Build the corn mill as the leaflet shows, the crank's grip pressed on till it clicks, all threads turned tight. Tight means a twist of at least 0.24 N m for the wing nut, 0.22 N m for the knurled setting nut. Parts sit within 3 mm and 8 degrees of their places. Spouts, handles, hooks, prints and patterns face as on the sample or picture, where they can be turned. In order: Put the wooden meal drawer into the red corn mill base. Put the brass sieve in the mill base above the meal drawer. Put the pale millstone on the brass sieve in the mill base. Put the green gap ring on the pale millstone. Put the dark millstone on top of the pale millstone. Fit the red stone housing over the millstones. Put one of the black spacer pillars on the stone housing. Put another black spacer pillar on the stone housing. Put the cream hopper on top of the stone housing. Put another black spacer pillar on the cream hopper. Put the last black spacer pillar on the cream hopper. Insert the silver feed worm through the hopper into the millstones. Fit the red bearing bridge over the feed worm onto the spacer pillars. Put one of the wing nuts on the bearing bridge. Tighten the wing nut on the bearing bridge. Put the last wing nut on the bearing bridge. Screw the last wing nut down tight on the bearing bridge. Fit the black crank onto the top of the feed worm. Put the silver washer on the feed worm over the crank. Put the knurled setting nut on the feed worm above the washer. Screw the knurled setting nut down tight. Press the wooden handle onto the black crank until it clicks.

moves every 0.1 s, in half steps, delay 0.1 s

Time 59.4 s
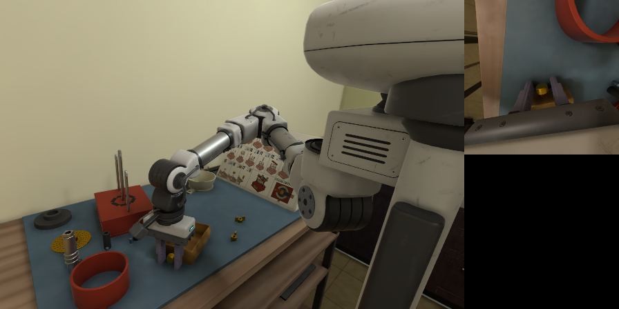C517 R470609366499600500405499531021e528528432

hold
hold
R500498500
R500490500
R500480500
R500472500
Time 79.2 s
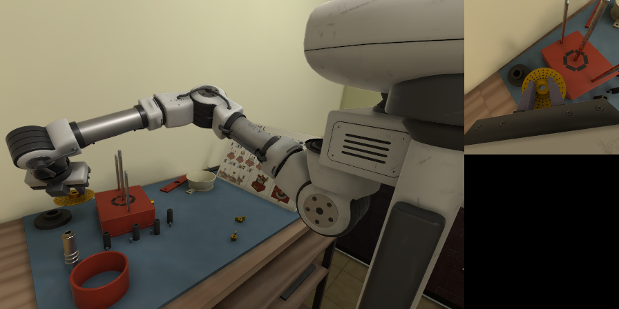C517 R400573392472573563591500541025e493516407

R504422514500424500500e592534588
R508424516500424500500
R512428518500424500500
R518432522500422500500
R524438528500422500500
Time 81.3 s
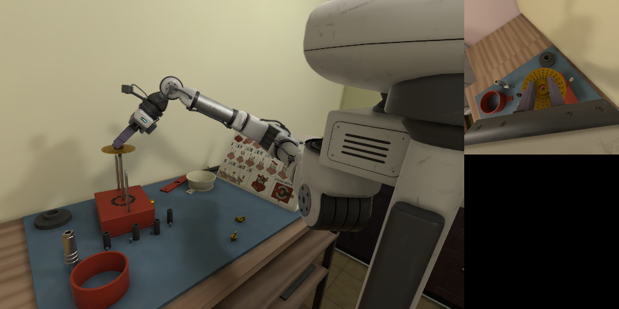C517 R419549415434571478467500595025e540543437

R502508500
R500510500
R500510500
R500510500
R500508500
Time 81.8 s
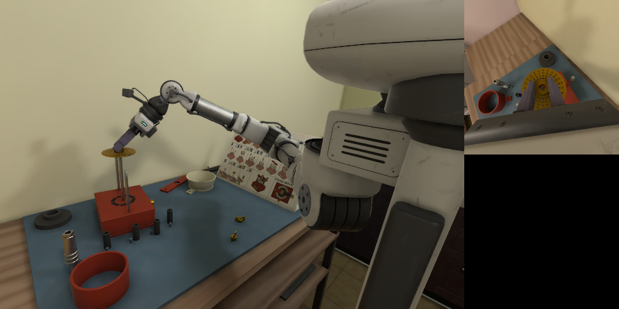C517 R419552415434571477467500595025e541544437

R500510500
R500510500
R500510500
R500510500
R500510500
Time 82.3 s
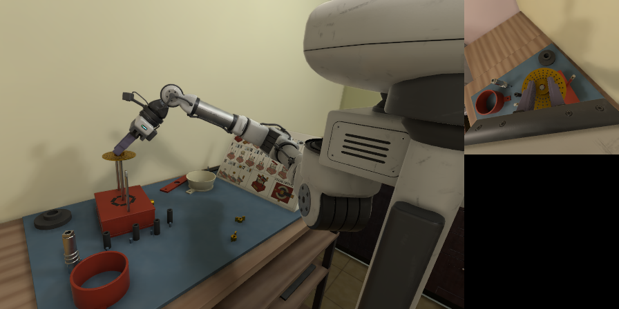C517 R419554415434571478467500595025e541546437

R500510500
R500512500
R500500500
hold
hold
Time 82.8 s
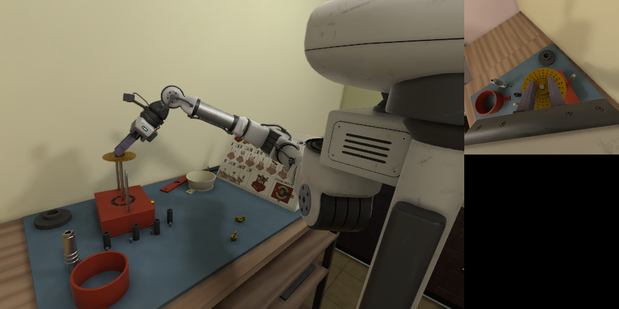C517 R419555415434572477467500595025e541546437

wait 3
R500500498
R500500496
R500500494
hold
R500500494
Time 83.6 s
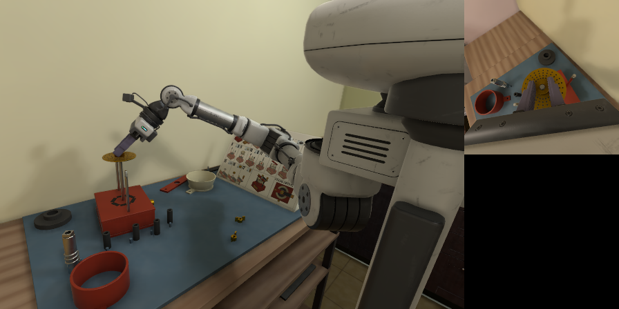C517 R419555415434572478468499595025e541546437

hold
R498500496
R500502498
R500504500
hold
hold
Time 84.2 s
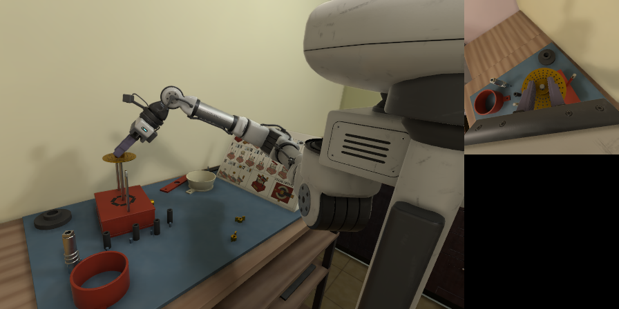C517 R419555415434572478467499595025e541546437

R500500500
hold
hold
R500500500
R500502500
R500504500
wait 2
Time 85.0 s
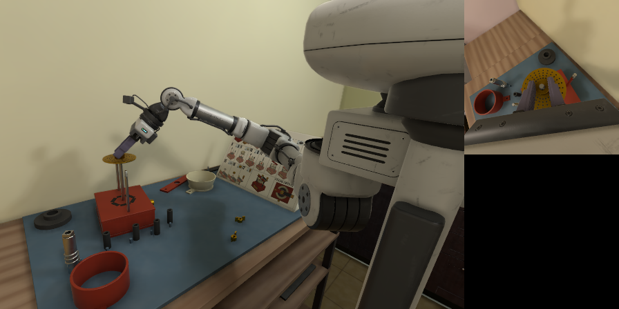C517 R419556415434571477467500595025e542547437

hold
R500514500
R500532500
R500550500
R500560500
R500566500
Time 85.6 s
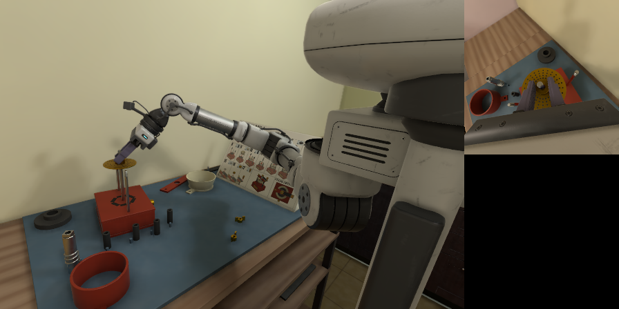C517 R419563415434571477467500595025e543552437

R500568502
R500568500
R500568500
R500566500
R500564500
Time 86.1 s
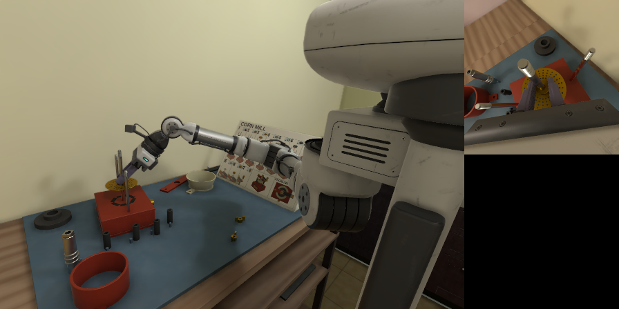C517 R419581415434571477467500595025e545561437

R500554500
R500540500
R500522500
R500510500
R500504500
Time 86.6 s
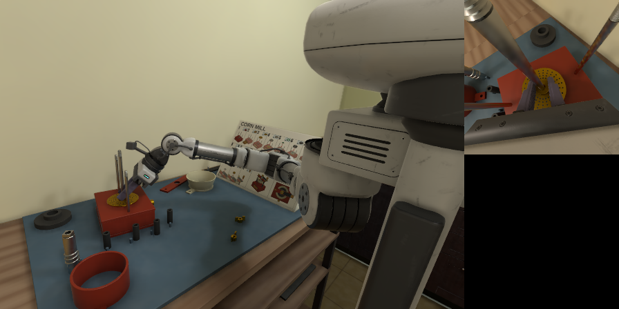C517 R419591415434571478467500595025e546566436

R500502500500498500500
hold
hold
R498504500500500500514
hold
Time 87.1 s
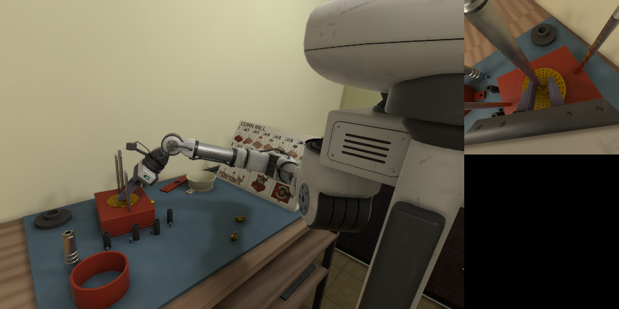C517 R419591415434571477467500594025e546566436

hold
hold
R502496502
R514480506
R526464512
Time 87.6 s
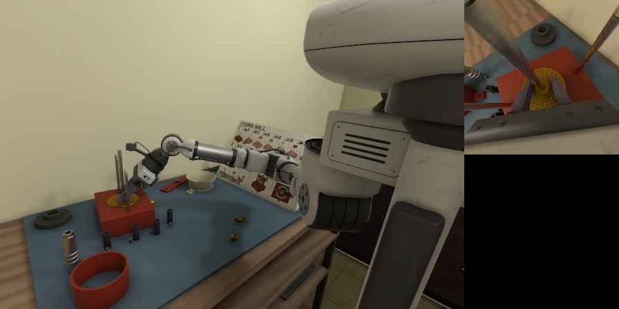C517 R419591415434571477467500594039e547565436

R544448524500502500500
R560438536500506498500
R580434556502514496500
R592436570502520496500
R600442582500524494500
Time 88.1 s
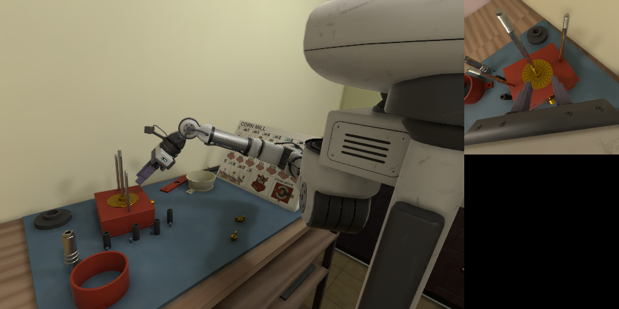C517 R436576427433573484475499597039e562558437

R602448586500528492500
R602450588500530492500e578472484
R602452588500532492500
R604454588500534492500
R604450588500536490500
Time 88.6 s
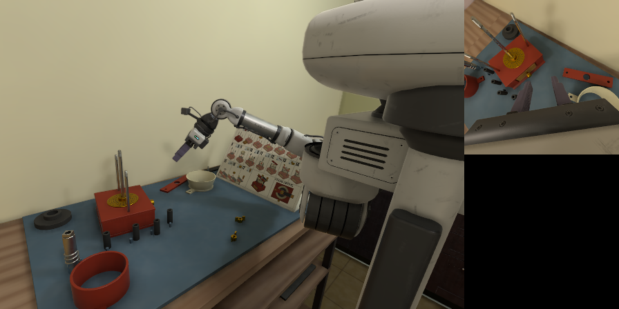C517 R461563449436577501501500600039e582550433

R604452586500536490500
R602454586498536490500
R604454588498534490500
R604452588498534492500
R604452586498534492500
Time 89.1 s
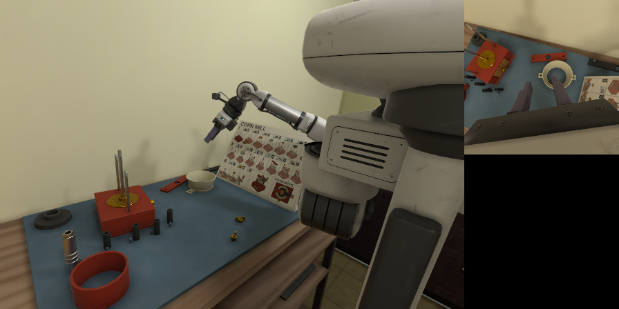C517 R487551471445582518531500595039e595540426

R604452586498534492500
R606452586498530492500
R604452584498528494500
R590458574498522494500
R574466562498518496500
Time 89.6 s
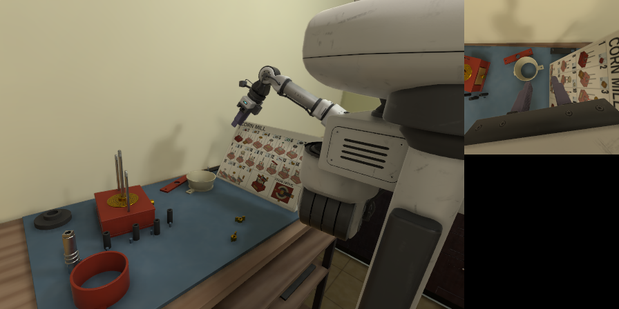C517 R513539492456585529554500584039e599530422

R554474546498512496500
R538482532500508498500
R520490516
R508498506500502500500
R500500500
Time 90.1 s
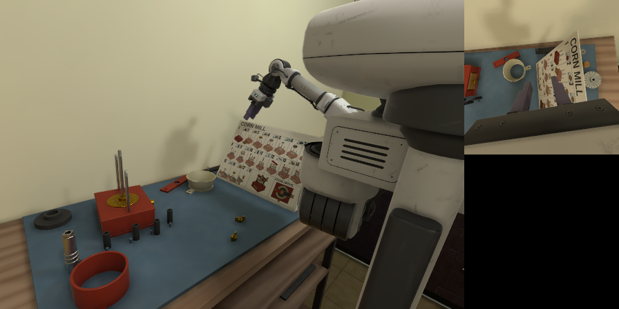C517 R522535499459586531560500580039e598527421

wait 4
R498500500
hold
hold
hold
B500499500
B500494500
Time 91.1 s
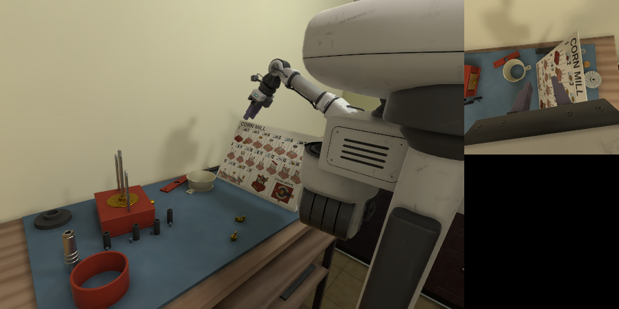C517 R521535499459586531560500580039e598527422

B501488500
B502481500
R502502502 B502475500
B502469500
B503464500
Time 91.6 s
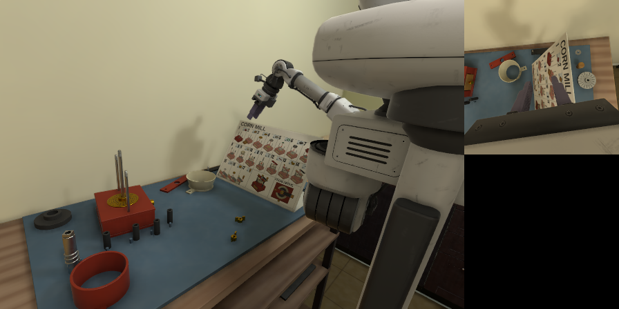C517 R528535507459586531560500580039e604527429

B503461500
B503458500
B503456500
B504455500
B504456500
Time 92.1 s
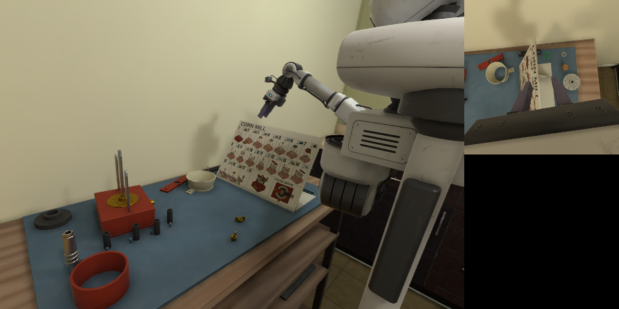C517 R542535523459586531560500580039e618527445

B504457500
B503460500
B503463500
B502467500
B502472500
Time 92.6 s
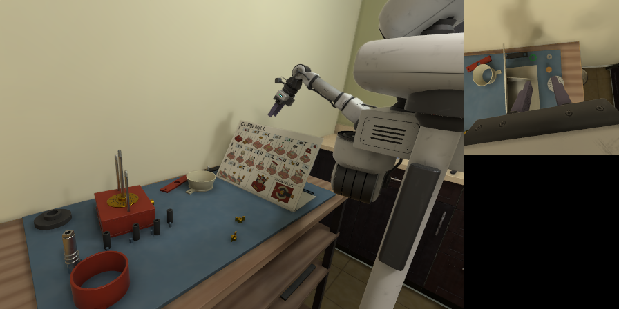C517 R555535538459586531560500580039e631527460

B502478500
B502484500
B501490500
hold
hold
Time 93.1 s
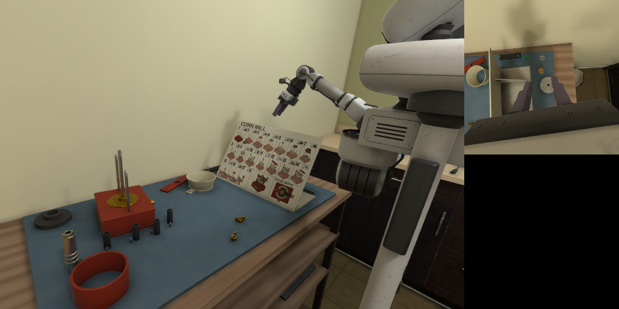C517 R560535544459586531560500580039e636527466

hold
hold
hold
hold
hold
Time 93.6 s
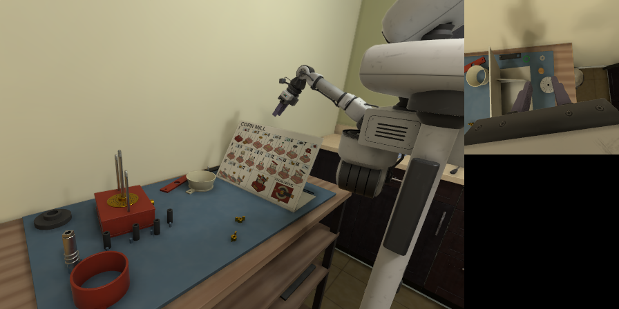C517 R559535544459586531560500580039e636527466

R500518500
R500538500
R502562502
R502576502
R502596502
R500610500
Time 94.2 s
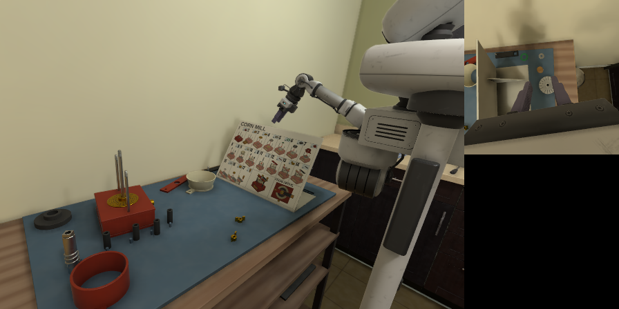C517 R560548544459586531560500580039e640536465

R502618500
R500616500
R502616502
R500614502
R500602500
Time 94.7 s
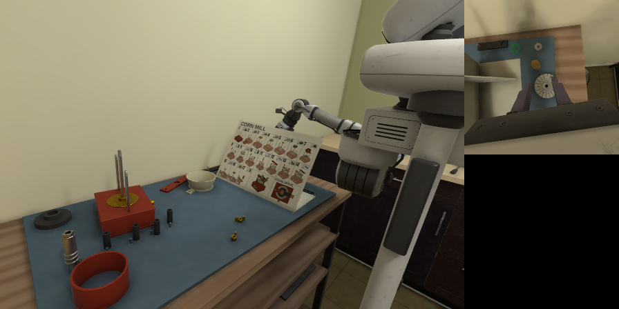C517 R560577544459586531560500580039e645552464

R502582500
R502558500
R502540500
R500522500
R500510500
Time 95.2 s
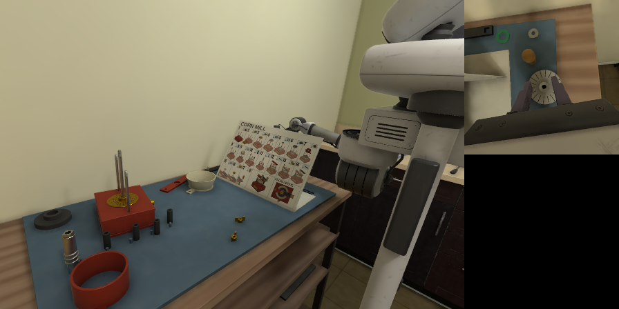C517 R560594544459586531560500580039e646559462

hold
hold
hold
R500514498500502500500
R502528498
R502542498
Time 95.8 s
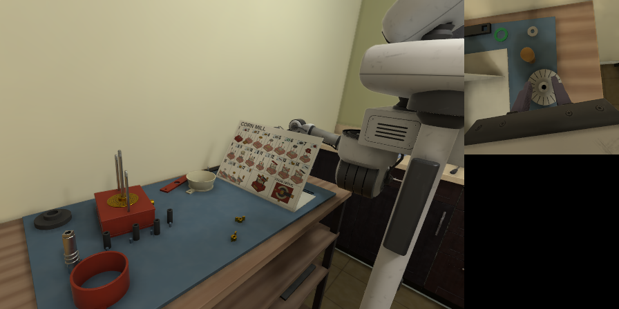C517 R560597544459586531560500580039e646561462

R502544500
R500536498
R500522500
R500510500
hold
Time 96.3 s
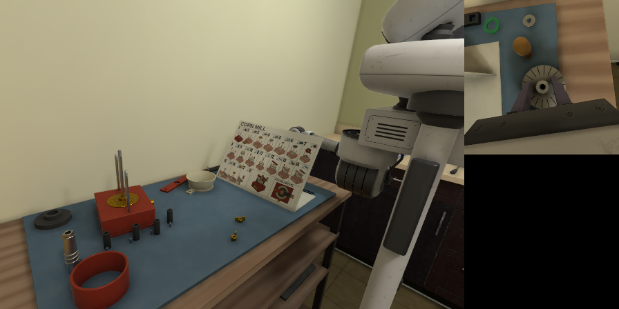C517 R560605544459586531560500580039e646564461

hold
hold
R500500500500500500461
hold
hold
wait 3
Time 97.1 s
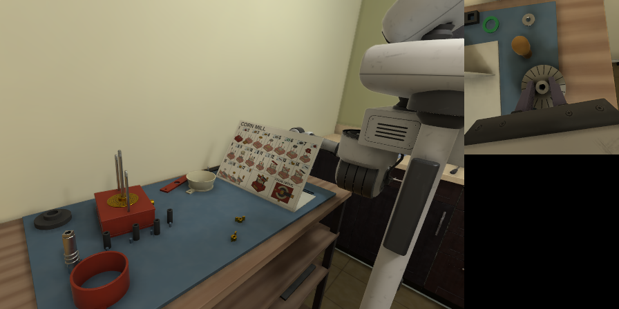C517 R560605544459586531560500580024e646564461

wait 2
R500494500
R500484500
R500474500
R500468500
R500470500
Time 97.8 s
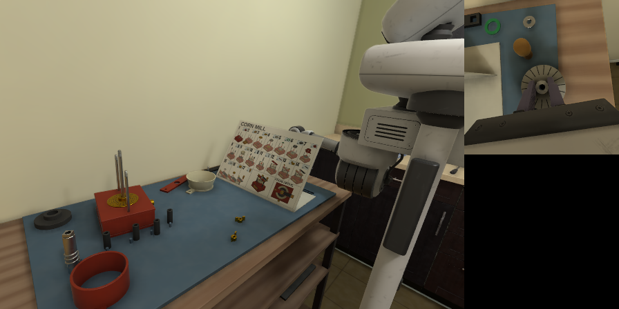C517 R560602544460586531560500580024e646562462

R500480500
hold
hold
R500498500
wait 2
R500478500
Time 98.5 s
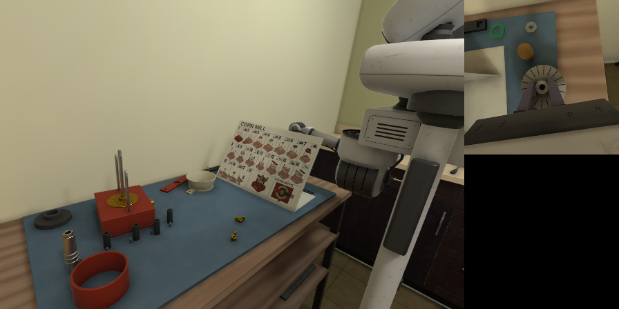C517 R560599544459586531560500580024e646561462

R500454500500498500500
R500426500500494500500
R500406498500492500500
R498384498500492500500
R498368498500490500500
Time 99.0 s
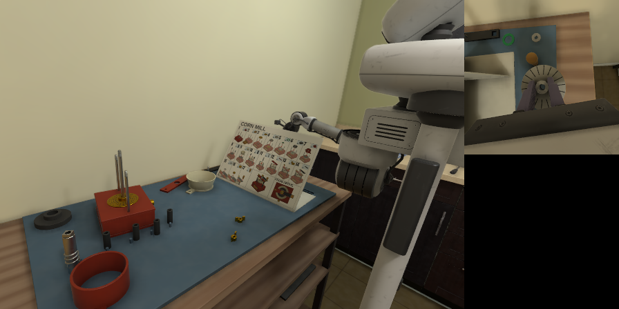C517 R560580544458586529557500582024e645551463

R500360498500488500500
R500360498500486500500
R498360498500486500500
R496362498502486500500
R490362492502486500500
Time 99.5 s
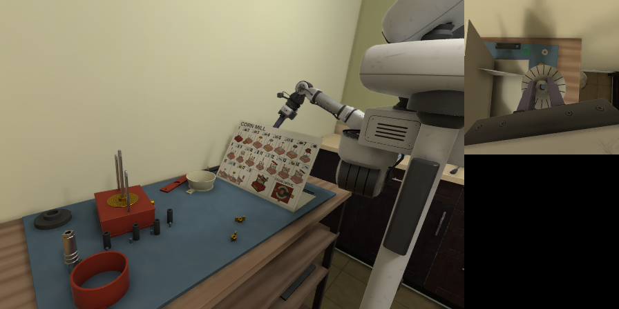C517 R560545543456586524547500588024e638533466

R480368482500484500500
R456384460500484500500
R432408440500484500500
R410442422502484500500
R400472412500482500500
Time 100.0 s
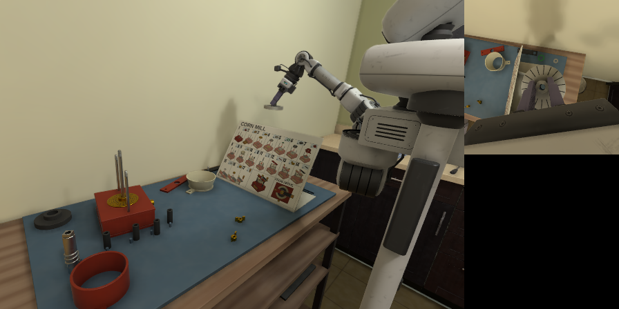C517 R547519532453586518534499594024e627519467

R396492408500482502500
R396498408500482502500
R396500408500484500500
R394498406498482500500
R396498406498482500500
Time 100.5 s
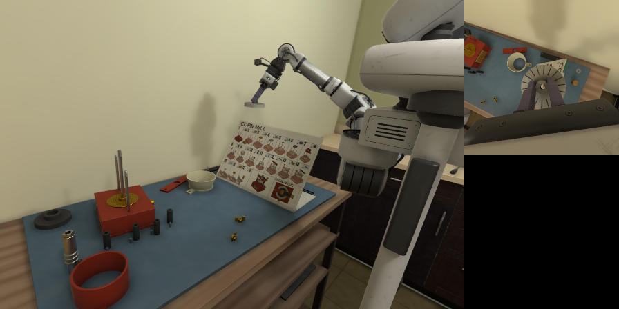C517 R521518508451586510519499598024e619516470

R396500408500482500500
R396500408500482500500e432492516
R396498408500482502500e418510524
R396498408500482502500e412512522
R396500408500482500500
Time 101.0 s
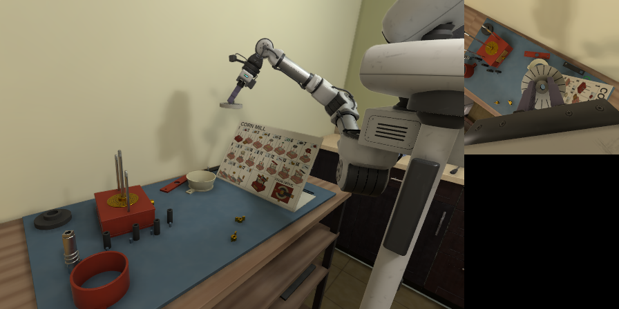C517 R495519484449586502504500600024e601516474

R396504406500482500500
R396508406500484502500e400508504
R398516410500484502500e396516502
R398522410500484500500e398514494
R400528410500484500500e406502486
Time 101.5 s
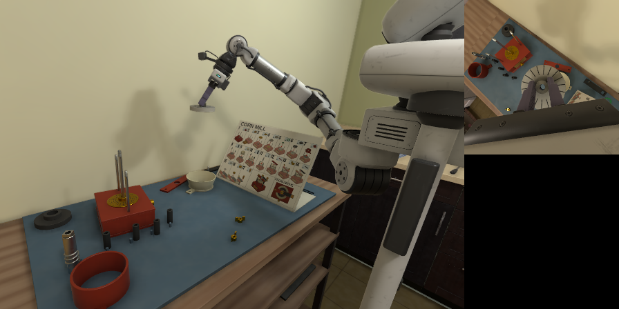C517 R469522461450586495489500599024e576516474

R400532408500484502500
R400536412500486502500
R402538414500486500500
R402538414500488500500
R402538412500488500500
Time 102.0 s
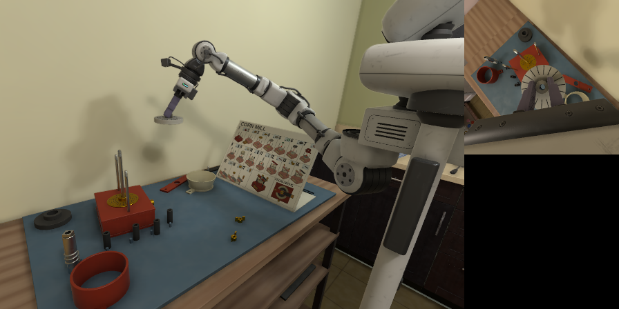C517 R444531438451586488476500597024e552517466

R402540412500488502500
R404542416500488502500
R416542428500492502500
R434540444500494500500
R458536466
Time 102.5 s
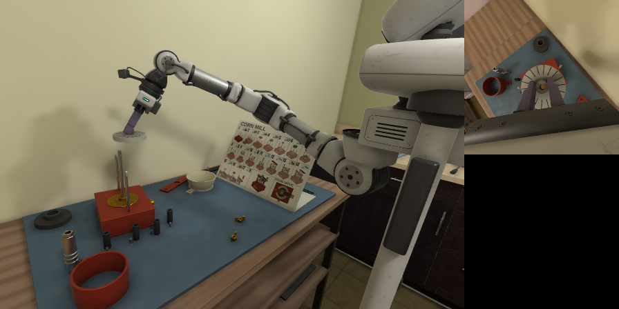C517 R422541418452586484468500595024e531521453

R478532482500498502500
R492520494
R498508500
hold
R500498500
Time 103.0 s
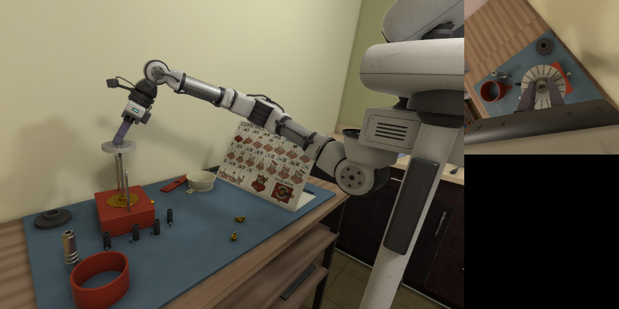C517 R419546415451586484467499594024e529523452

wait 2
R500500500
R502502500
R502506498
R502508500
R500510500
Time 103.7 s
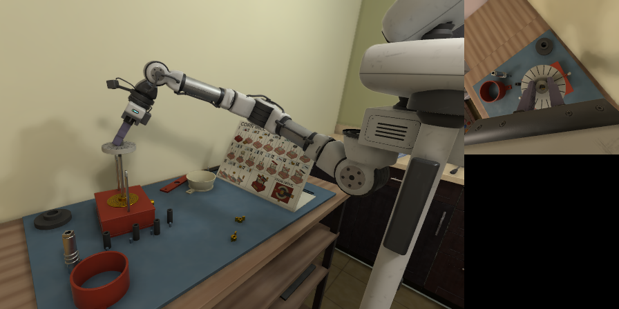C517 R419548415451586484467499594024e529524453

R500510500
R500510500500500500500
R500510500
R502508500
R502508500
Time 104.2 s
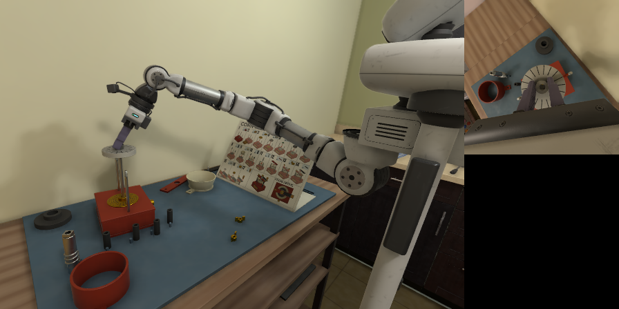C517 R419550415452586483467500594024e529525453

R500508500
R500510500
R500510500
R500510500
R502508500
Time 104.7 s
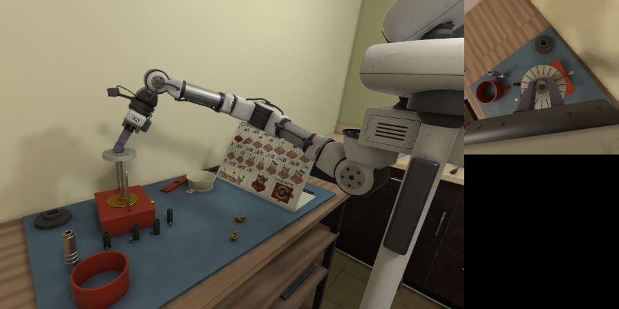C517 R419552415451586483467500594024e529526454

hold
R500500500
hold
R500490500
hold
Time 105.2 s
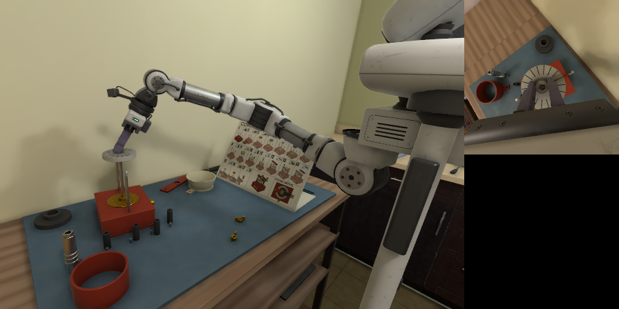C517 R419553415452586483467500594024e529526454

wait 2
R500498498
R500500496
R500500494
hold
R500498496
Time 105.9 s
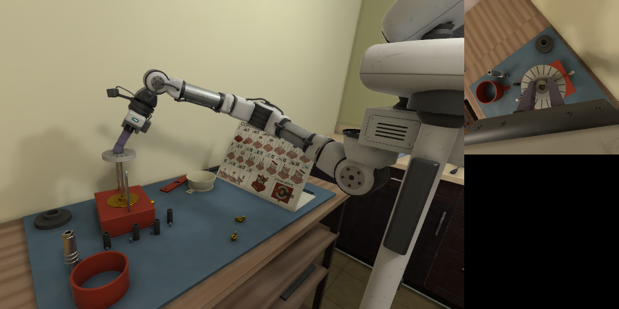C517 R419553415452586484467499594024e529526454

hold
R502500498
R502502500
hold
R500502502
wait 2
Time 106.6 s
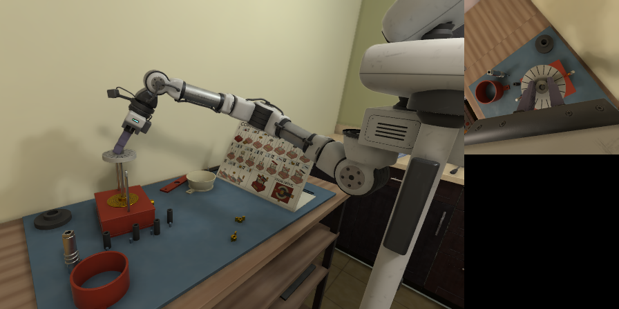C517 R419553415451586483467500594024e529527454

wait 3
R502498500
R502498502
hold
hold
R502498500
